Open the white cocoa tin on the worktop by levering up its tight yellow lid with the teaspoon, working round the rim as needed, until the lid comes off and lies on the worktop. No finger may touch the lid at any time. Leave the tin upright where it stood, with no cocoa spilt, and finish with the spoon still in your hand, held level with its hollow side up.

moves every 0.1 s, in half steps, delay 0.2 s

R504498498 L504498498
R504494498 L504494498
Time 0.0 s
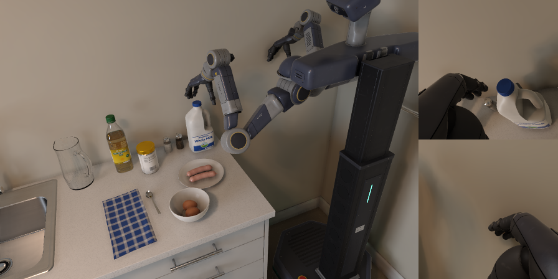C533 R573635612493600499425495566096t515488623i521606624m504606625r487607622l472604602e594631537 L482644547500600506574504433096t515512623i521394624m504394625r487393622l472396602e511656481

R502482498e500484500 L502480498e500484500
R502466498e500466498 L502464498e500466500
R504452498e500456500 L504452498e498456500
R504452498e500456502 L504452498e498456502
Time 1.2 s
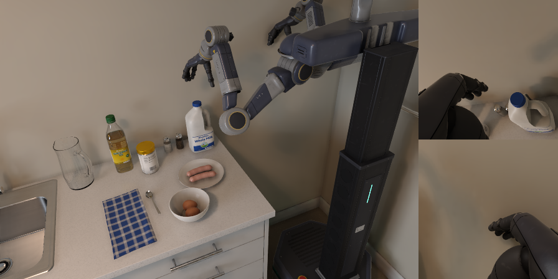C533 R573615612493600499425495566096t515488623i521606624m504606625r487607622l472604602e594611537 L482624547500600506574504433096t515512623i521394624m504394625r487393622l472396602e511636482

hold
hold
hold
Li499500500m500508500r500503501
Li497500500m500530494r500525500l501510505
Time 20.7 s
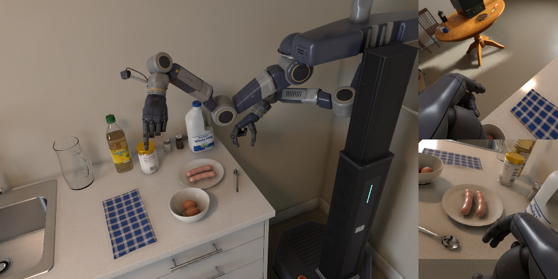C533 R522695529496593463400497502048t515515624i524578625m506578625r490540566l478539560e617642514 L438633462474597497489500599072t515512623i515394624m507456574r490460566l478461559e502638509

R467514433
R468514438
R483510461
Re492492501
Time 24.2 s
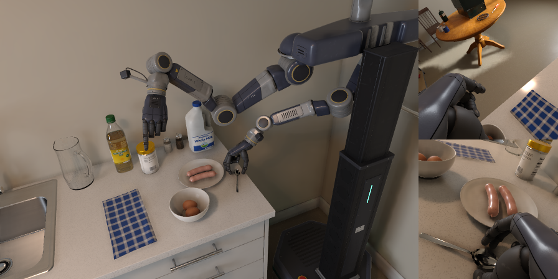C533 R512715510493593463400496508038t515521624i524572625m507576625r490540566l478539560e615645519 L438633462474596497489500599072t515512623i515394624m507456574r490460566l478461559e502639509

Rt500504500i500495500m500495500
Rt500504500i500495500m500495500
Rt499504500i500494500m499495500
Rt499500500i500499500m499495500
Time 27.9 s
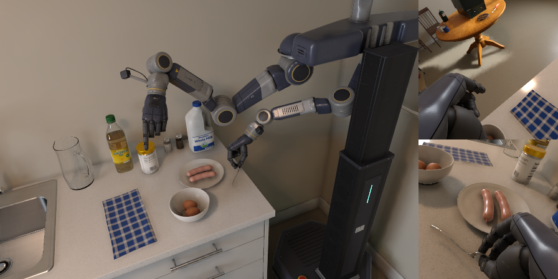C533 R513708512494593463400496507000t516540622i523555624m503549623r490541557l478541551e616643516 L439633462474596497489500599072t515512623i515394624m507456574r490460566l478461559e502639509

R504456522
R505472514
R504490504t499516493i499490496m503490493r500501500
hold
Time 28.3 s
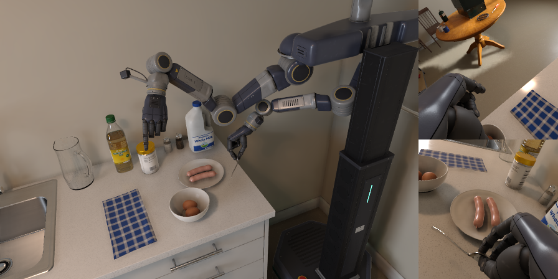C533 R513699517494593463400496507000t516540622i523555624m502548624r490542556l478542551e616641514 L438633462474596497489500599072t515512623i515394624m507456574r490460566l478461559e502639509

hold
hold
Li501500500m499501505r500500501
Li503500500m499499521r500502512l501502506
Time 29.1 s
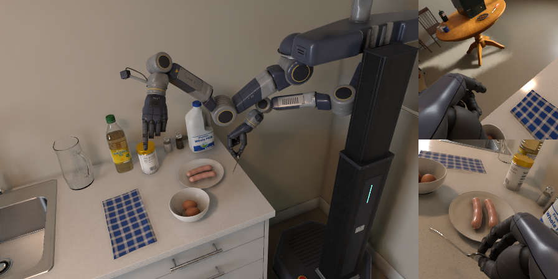C533 R513698518494593463400497507000t516540622i524555624m503548624r490543556l478542551e615641514 L438633462474596497489500599073t515512623i518395624m505455596r490462580l480464568e502639509

Lm500481500r501472501l496461498
Lr502487498l500484493
R504498502498502502500 Ll500493496
R509492521486504505500i497490496m501488493 Ll500496498
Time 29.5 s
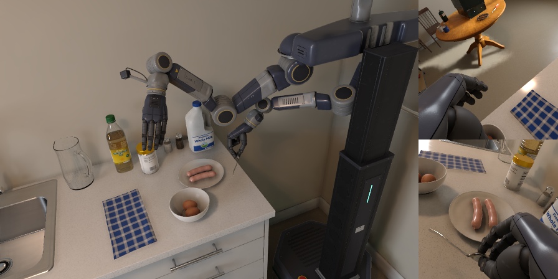C533 R513698518494593463400497507000t516540622i524555624m503548624r490543556l478542551e615641514 L438633462474596497489500599096t515512623i521394624m504397625r487402623l472402606e502639509

R511486541473506510500e493502510 Ll500498499
R512482553469508514500t497518492e491502513
R514480553469508514500t496516493i498491496m499490494
R514482553469506514500m499491495
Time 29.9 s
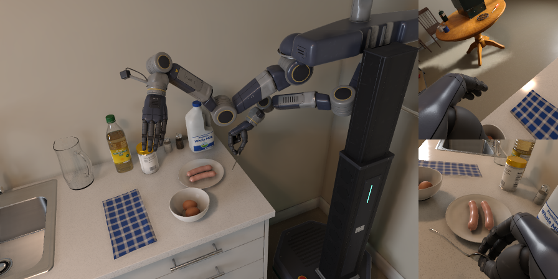C533 R514696522489588454401494511000t516540622i523554624m506549624r490543556l478542551e615641515 L438633462474596497489500599096t515512623i521394624m504394625r488393622l472396602e502639509

R512482551467506514500 L504502500500502500500
R513482549467508512500t495517493m497492496 L501516514505512508500
R513482549469508512500 L500532528509522519500
R513484549469508514500 L502538534510526523500
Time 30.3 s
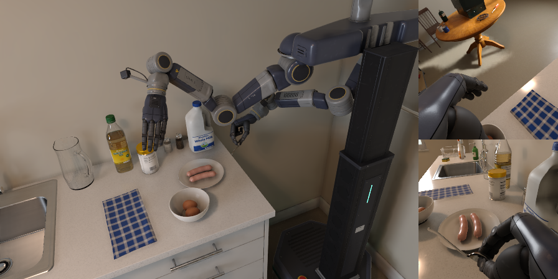C533 R516692533477572435403487519000t517539622i522554624m508549624r490543556l478542551e613643519 L439633462474596497490500599096t515512623i521394624m504394625r488393622l472395602e502639509

R513484549467508514500t496516493m499488492 L502538534510526523500
R513484547467508514500e477498537 L500538534510526523500
R513482547469508514500 L498540532510526523500
R513482547469506514500i499493497m498490494 L498540532510526523500
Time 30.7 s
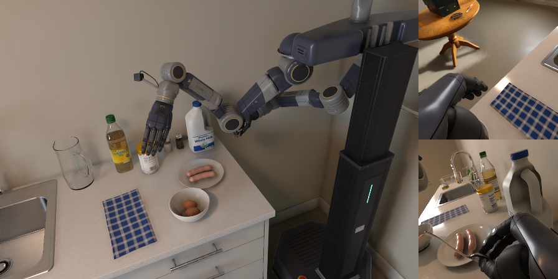C533 R517687544467552421406483529000t515540622i522554624m505549625r490543556l478542551e610645526 L437641470460591511509492599096t515512623i521394624m504394625r488393622l472395602e509651513

R513486547469506512500 L500540534510526523500
R513484547467508512500 L500540534510526523500
R513482545467508514500t498520491i499493497m497489494 L500538534510526523500
R513482545469508514500t500523489i499492496m496487492 L498538532510526523500
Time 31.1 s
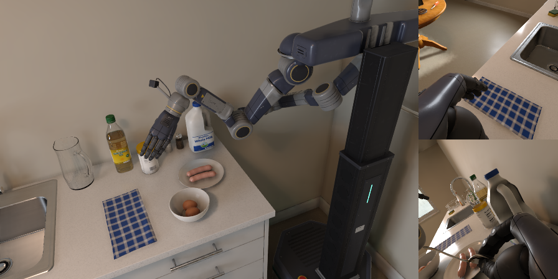C533 R519683554458528414409482538000t514539622i522553623m508549624r490543556l478542551e607645534 L436650479449582527530488595096t515512623i521394624m504394625r488393622l472395602e518662517

R513484545469508514500t502526488i499491496m497484490 L498540532510528523500
R511486545467508514500m500481487 L498540532512528523500
R511484545467508514500t502519492i499494498m498485491 L498540532512526523500
R511484545469508512500t502517494i499495499m498486492 L498540534510526523500
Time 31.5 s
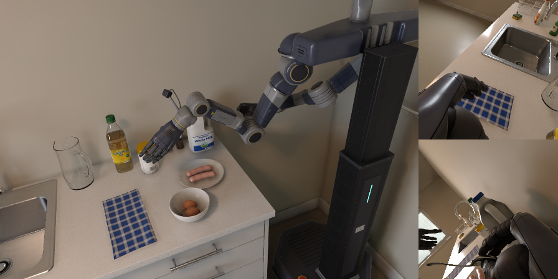C533 R521678565451501413414483548000t512540622i522552623m506550625r490543556l478542551e605646542 L434659487443569544552488585096t515512623i521394624m504394625r488393622l472395602e530670518

R511486543471506512500i499495498 L498540534510526523500
R508490525483504509500t502517493 L496542534511524521500
L494544532509522519500
R502498496500500500500 L494548530509518517500
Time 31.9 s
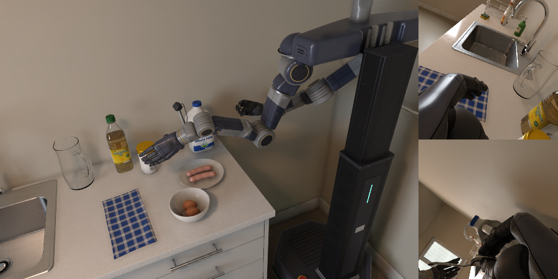C533 R523674575447476419418488557000t513540623i523552624m507550625r490543556l478542551e604647551 L433667496443555561570492571096t515512623i521394624m504394625r488393622l472395602e540676519

L492550528507516515500
L490554529505514512500
L490558529505510508500
L488564529
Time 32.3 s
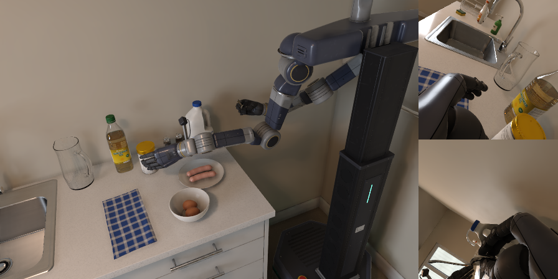C533 R523674576447473420419488558000t513540623i523552624m507550625r490543556l478542551e604647551 L431678503447544572580498560096t515512623i521394624m504394625r488393622l472395602e545678519

Rt503518493m498486491 L488562525
L493538514
hold
Rm499485491
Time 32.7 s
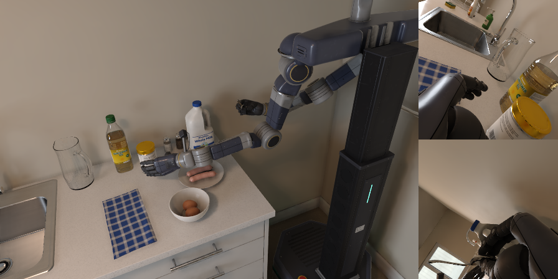C533 R523674576447473420419488558000t513540623i523552624m507550625r490543556l478542551e604647551 L428690509449540576583500556096t515512623i521394624m504394625r488393622l472395602e546678520

L504496498
hold
hold
R502498498
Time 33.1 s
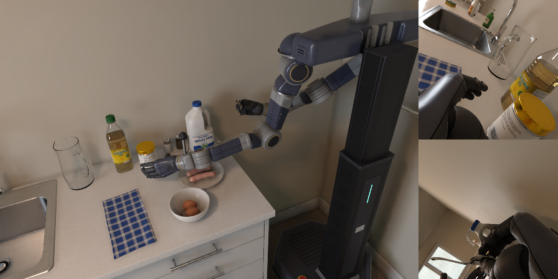C533 R523674576447473420419488557000t514540623i523553624m506549625r490543556l478542551e604647551 L428693510449540576583500556096t515512623i521394624m504394625r488393622l472395602e546678520

hold
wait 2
Rt504518492m499485490 L493518514
R502498498 L482536527
R502498498 L478536533
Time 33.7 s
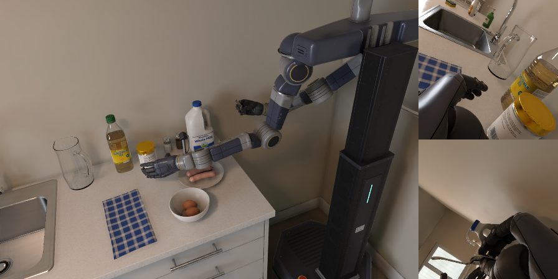C533 R523674576447473420419488557000t514540623i523553624m506549625r490543556l478542551e604647551 L428693510449540576583500556096t515512623i521394624m504394625r488393622l472395602e546678520

L478528533e488496499
L478522533
L480518531
L480512533
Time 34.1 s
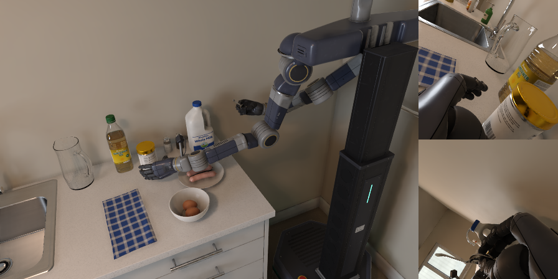C533 R523674576447473420419488557000t515540623i523554624m505547624r490543556l478542551e604647551 L422701517449540576583500556096t515512623i521394624m504394625r488393622l472395602e543677521

L480508533
L480506533
Rt501518492i498492497m499488492 L482506531
L491504519
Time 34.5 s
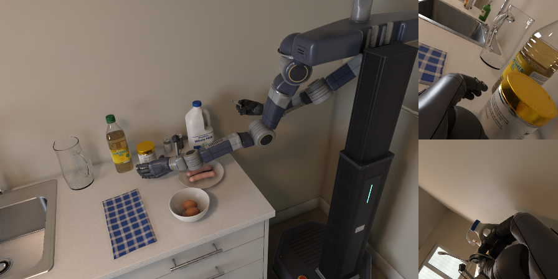C533 R523674576447473420419488557000t516540623i523554624m505546623r490543556l478542551e604647551 L417705524449540576583499556096t515512623i521394624m504394625r488393622l472395602e540676522

hold
Rm499489493
Lt500496501i500508501m500504500r500504500l500503502
Lt500488501i500517501m500512500r500512500l500509505
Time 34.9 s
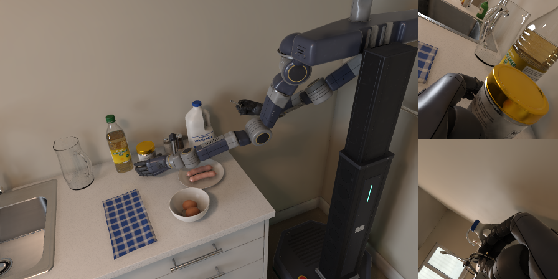C533 R523674576447473420419488557000t516539623i523554624m506546623r490543556l478542551e604647551 L414706529449540576583500556096t515512623i521394624m504394625r488393622l472395602e537674523

Lt500487501i500516501m500512500
Lt500487500i500513500m500512500r500510499l501509504
Lt500488500m500512500r500511500l501510503
Lt500499500i500500501m500512500r500511500l500510502
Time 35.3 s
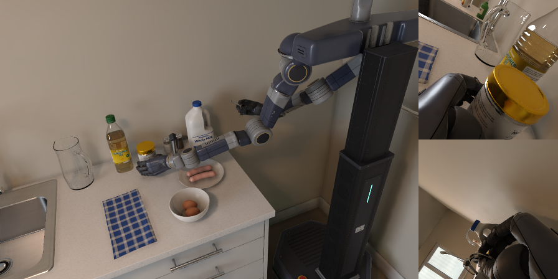C533 R523674576447473420419488557000t516540623i523554624m505546623r490543556l478542551e604647551 L414706529449540576583500556078t515500624i521410625m504405625r488404622l472404606e537674523

Lt500489501i500506501m500501500l500506501
Lt501466497i499517499m500504499r500502500
Lt504445488i499527496m500509498r500504500
Lt504441484i499530495m500513498r500506500
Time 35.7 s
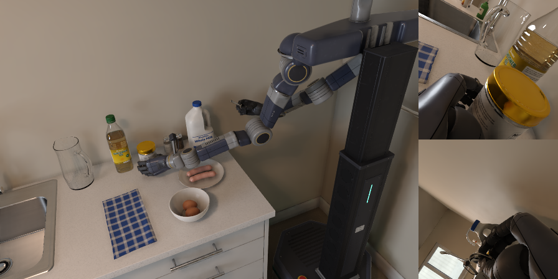C533 R523674576447473420419488557000t516540623i523554624m505546623r490543556l478542551e604647551 L414706529449540576583500556072t515499624i521413626m504411625r488413622l472414609e537674523

Rt500518493 Li499532495m501515498l500501500
Lt504445484m501516498
hold
hold
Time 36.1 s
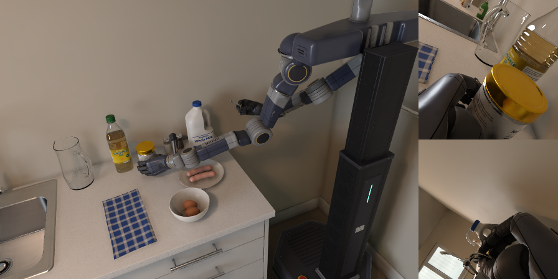C533 R523674576447473420419488557000t516540623i523554624m505546623r490543556l478542551e604647551 L414706529449541576583500556069t516495625i521412625m504410625r487411622l473414609e537674523

hold
Rt499518492
Lt502446484
Lt501447485i500532495m501515498
Lt501448486i500531495
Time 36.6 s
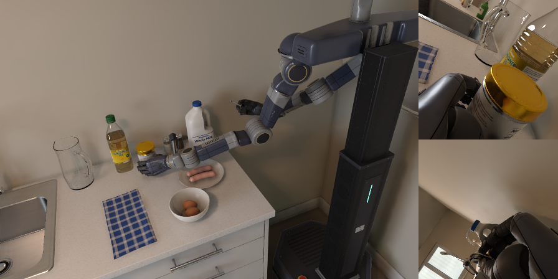C533 R523674576447473420419488557000t516540623i523554624m505546623r490543556l478542551e604647551 L414706529449541576583500556069t517495625i521411625m504410625r487411622l473415609e537674523

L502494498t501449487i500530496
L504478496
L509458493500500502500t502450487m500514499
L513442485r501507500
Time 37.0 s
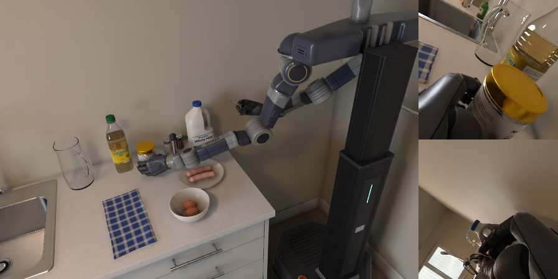C533 R523674576447473420419488557000t516540623i523554624m505546623r490543556l478542551e604647551 L414706529449541575583500556069t516495624i521412625m504410625r488411622l473415609e537674523

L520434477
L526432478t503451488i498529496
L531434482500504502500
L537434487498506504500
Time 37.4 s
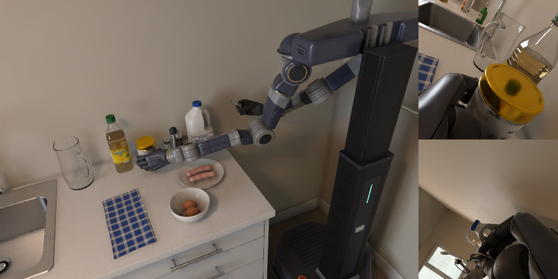C533 R523674576447473420419488557000t516540623i523554624m505546623r490543556l478542551e604647551 L416695526448541575582500557069t515494624i522412625m504410625r488410622l473415609e540676523

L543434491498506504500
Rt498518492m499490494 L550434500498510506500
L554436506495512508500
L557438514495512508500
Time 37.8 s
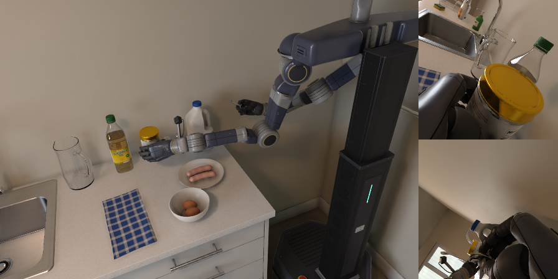C533 R523674576447473420419488557000t516540623i523554624m505546623r490543556l478542551e604647551 L424681523450541576584502554069t514494624i521412625m503410625r488411622l473415609e545678522

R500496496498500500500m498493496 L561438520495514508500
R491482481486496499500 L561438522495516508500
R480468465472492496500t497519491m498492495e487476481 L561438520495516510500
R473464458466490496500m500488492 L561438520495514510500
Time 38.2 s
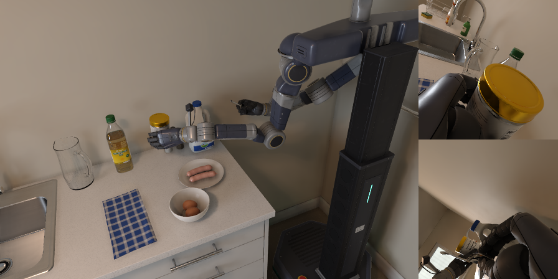C533 R523674576447473420419489558000t516539623i523554624m507546624r490543556l478542551e604647551 L436668526455541579588509546069t514494624i521412625m503410625r488411622l473415609e551679522

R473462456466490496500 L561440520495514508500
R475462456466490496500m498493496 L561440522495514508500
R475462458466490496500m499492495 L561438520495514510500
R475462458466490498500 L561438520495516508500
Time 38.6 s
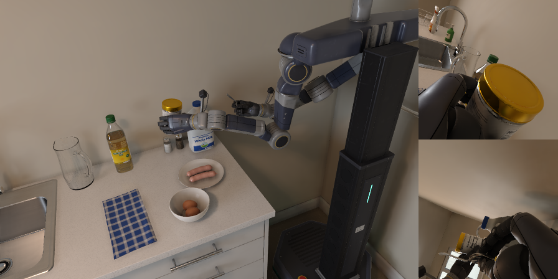C533 R517666568451456425415504553000t516539623i522554624m506546623r490543556l478542551e602642545 L450655531461542582592516536069t514494624i521412625m503410625r488411622l473415609e556680521

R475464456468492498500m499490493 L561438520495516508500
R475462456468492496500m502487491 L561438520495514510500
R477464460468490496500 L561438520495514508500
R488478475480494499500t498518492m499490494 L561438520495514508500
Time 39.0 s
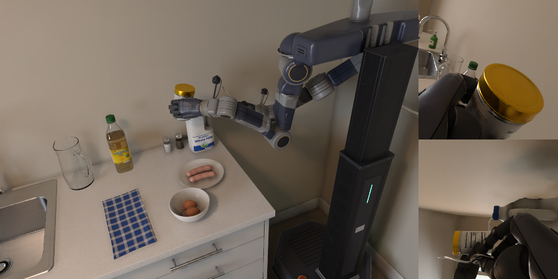C533 R511657559455439435412519543000t514540622i522554624m503546623r490543556l478542551e600637539 L463642536467543584594523525069t514494624i521412625m503410625r488411622l473415609e556680521

R499492492 L557444520495514508500t505447485i499532495m501518498r500506500l500504500
L537466513
Rm499492495 L514486503500504502500
hold
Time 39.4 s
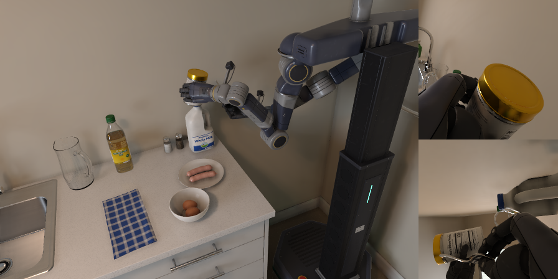C533 R507652554456430443411527536000t515540623i522554624m506547624r490543556l478542551e600633536 L476629541473545585594530514069t515494624i521412625m503410625r488411622l473416609e552679521

R502498496
Rm500488492 Lt504448486
L504498498
hold
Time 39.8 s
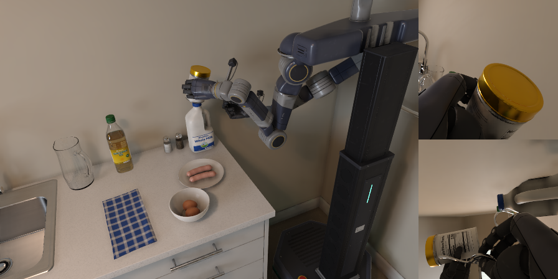C533 R507652554456430443411527536000t514540622i522554624m504547623r490543556l478542551e600633536 L477628541474545586595530513069t515494624i521412625m503410625r487411622l472419609e551679521

R506496498m499491494
Rm499492495
R504498498
hold
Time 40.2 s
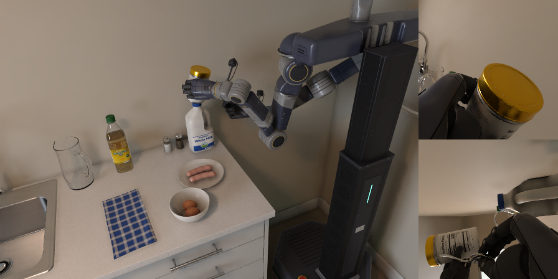C533 R507652554456430443411527536000t516540623i522554624m506546623r490543556l478542551e600633536 L477628541474545586594530513069t516494624i521412625m503410625r487411622l472419609e552679521

Rm500488492
L506490498498500502500
L512476499496498504500
R502492494498500502500t497518492m499491495 L516468499494498506500
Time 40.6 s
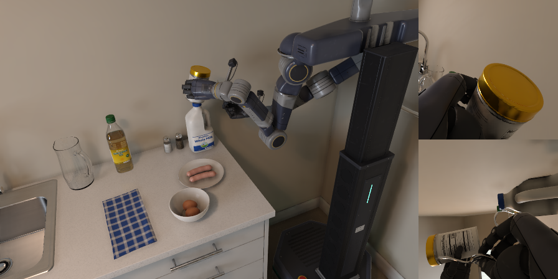C533 R507652554456430443411527536000t514540622i522554624m503547623r490543556l478542551e600633536 L477628541474545586595530513069t516494624i521412625m503410625r487411622l472419609e552679521

R499478484493500508500m499492496 L516468499494498506500
R496470478489500513500e502502494 L516466499494498504500e465490489
R495470480489502513500m498493496e505508492 L516466499494498504500e461488489
R495474482491502509500e505506492 L514474497494498504500
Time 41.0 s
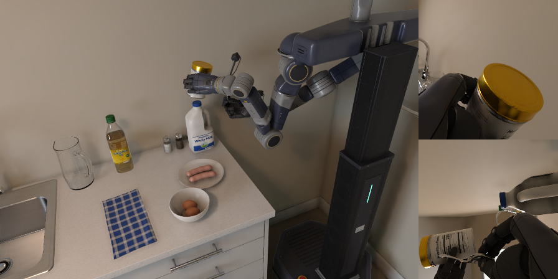C533 R507650552458428445410525535000t516540623i522554624m507547624r490543556l478542551e600632535 L479622541471547583593534513069t516494624i521412625m503410625r487411622l472419609e546678520

R493474479491500509500m498492495
R493476483491500509500m499490493 Lt503449486i500531495m501517498
R493480489m500488492
R492484493m501487492
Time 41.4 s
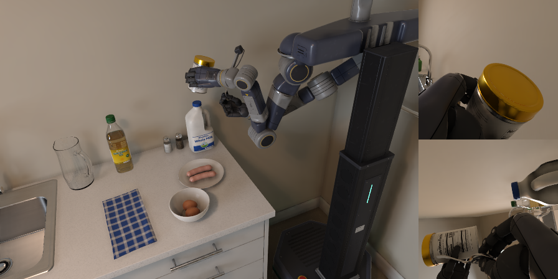C533 R505645549463421450408521534000t515540622i522554624m505547624r490543556l478542551e601633534 L481618541469550581592536512069t516494624i521412625m503410625r487411622l472419609e540676519

Rm499489493
Rm499490494
L504496498
Rm498492495
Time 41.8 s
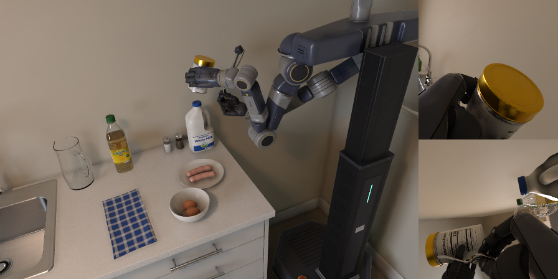C533 R503641547466419453408519534000t515540622i522554624m506547624r490543556l478542551e600632534 L481618541470550581592536512069t516495624i522412625m504410625r487411622l472419609e540676519

R500496498 Lt503450487i499530496
R494494498
R490490497m498493495
R492490499
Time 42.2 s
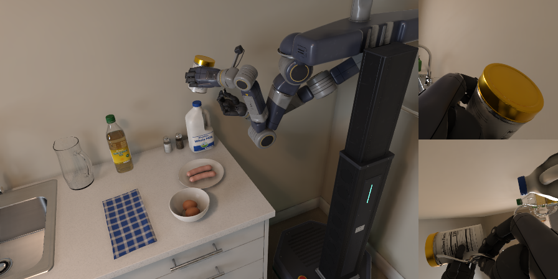C533 R503641547466419452408519534000t516540623i522554624m507547624r490543556l478542551e600632534 L481618541470550581592536512069t516495624i522412625m504410625r487411622l472419609e540676519

R496488500
R500488498
R502488498
R502490498
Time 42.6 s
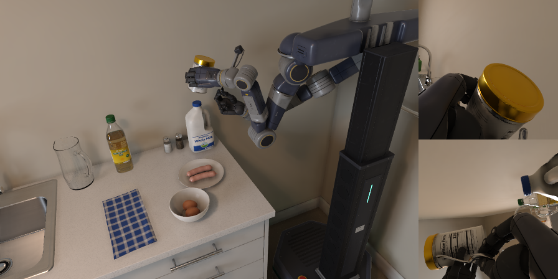C533 R500639547466419453408519534000t516540622i522554624m508548624r490543556l478542551e599632536 L481618541470550581592536512069t516495624i522412625m504410625r487411622l472419609e540676519

R502490498
R504488498
R504488498
R504488498t496519492i499492497m497490495
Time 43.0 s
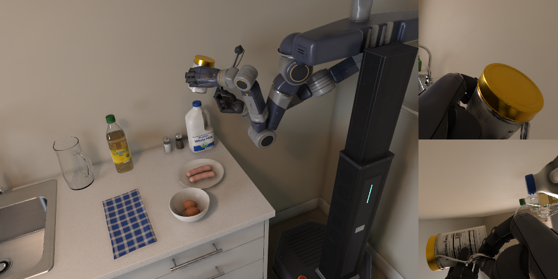C533 R500637547466419452408519534000t516540622i522554624m508548624r490543556l478542551e599631535 L481618541470550581592536512069t516495624i521412625m504410625r487411622l472419609e540676519

R502486498498500502500t497522490i499490496m497489494
R502486498t498525488i498489495m497488493
R502488498t498527487i497488495m497487492
Rm497486491 Lt496450487
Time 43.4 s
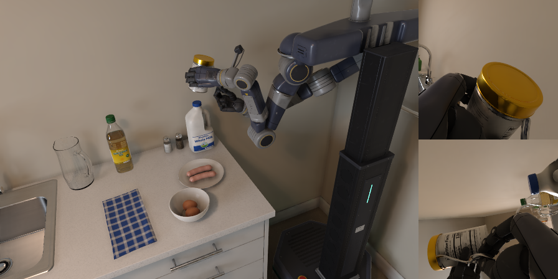C533 R500635547466419453408519534000t516540623i523553624m508548624r490543556l478542551e599630534 L481617541470550581593536512068t520494625i521412625m504411625r487412622l472419609e539675519

Rt499526487m498484490 Lt495451487m501516498r501505499
hold
Lt494451487
R502492496
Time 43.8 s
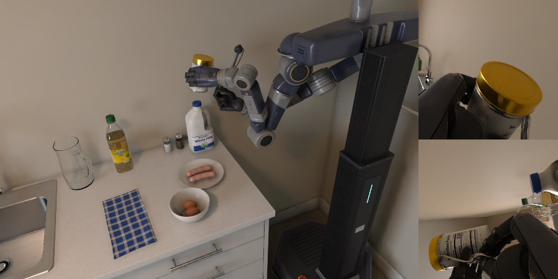C533 R500635547466418453408519534000t515541622i521554624m506548624r490543556l478542551e599629534 L481617541470550581593535513068t521494625i521411625m503411625r487413622l472419609e539675519

R500490496
R500488496 Lt493451487
hold
hold
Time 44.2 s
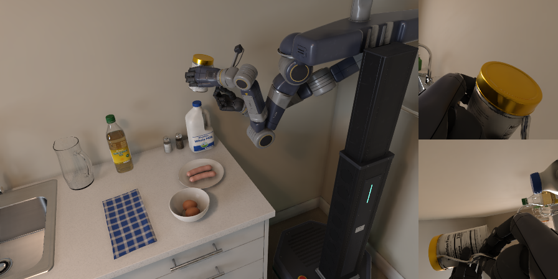C533 R499634547466418453408519534000t515541622i521554624m506548624r490543556l478542551e599629534 L481617541470550581593535513068t521494624i521411625m503411625r488413621l472419609e539675519

Rt497519491i500492496m498487492 Lt506450487l500503500
Rt497516493i500493497m498488493
hold
R504500500 Li499530495l500501500
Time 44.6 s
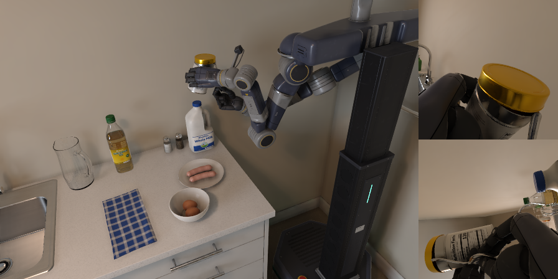C533 R499633547467418453408518534000t515541623i522553624m506548624r490543556l478542551e599628534 L481618541470550581593536512069t512495624i521413625m504410625r488410621l472418609e540676519

R504502500 Lt503449487r500506500l500499500
hold
hold
Lt502450487l500501500
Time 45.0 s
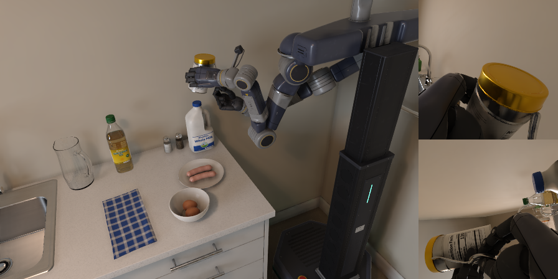C533 R499634547466418453408519534000t515540623i523554624m507548625r490543556l478542551e599629534 L481618541470550581592536512069t515495624i521413625m504411625r488411621l472420609e540676519

hold
R506500498
R510508501
R514516501
R522520504 Lt502450488i499529496l501500500
R532520506
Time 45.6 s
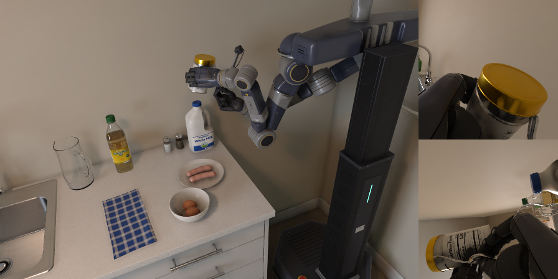C533 R500635547466418453408519534000t515540623i523554624m507548625r490543556l478542551e599629534 L481618541470550581592536512069t515495624i521413625m504411625r488411621l472420609e540676519

R540522507502500500500
R543526509
R549530515502498498500
R553536522504498496500e509512493
